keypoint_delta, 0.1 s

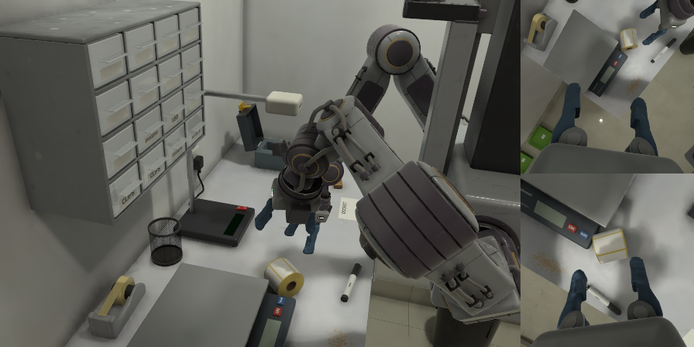R 103 613 838, -29 94 -16, -49 0 87, 62. L 53 434 638, -14 93 34, 99 12 9, 72. Base. Camera 754, 1 47 88, 100 -2 0

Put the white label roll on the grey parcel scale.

R493539503503499489492499506 L500500500
